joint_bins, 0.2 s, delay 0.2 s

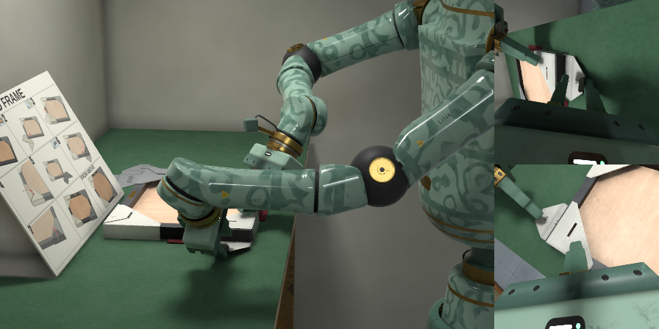R joints 74 24 -96 109 49 -75 -91, 495 9 44, 56 33 -76, 50 -87 -1, 0. L joints 58 13 -28 46 118 -126 -144, 546 130 27, -29 -64 -71, 28 65 -70, 30. Torso joints 335. Base. Camera 620 1452 570, -8 -95 -29, -100 9 0

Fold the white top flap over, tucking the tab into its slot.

128 128 128 128 128 128 128 0 128 129 125 142 135 125 144 70 128 128 128 128
